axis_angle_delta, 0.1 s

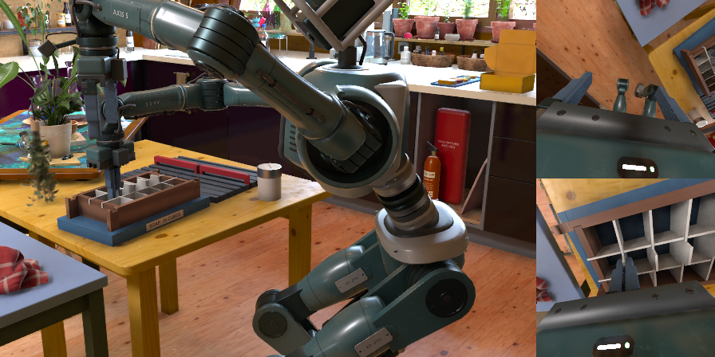R 564 -150 86, 0 -1 -100, -58 -82 0, 2. L 482 196 330, 0 0 -100, 0 -100 0, 110. Base. Camera 184 1298 564, 0 -96 -29, -100 0 0

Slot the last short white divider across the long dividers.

right position: 0.0 0.0 -0.1; rotation: -0.94 -0.30 0.16 0.1; gripper: 1.8
left position: 0.0 0.0 0.0
base: 0.0 0.0 0.0
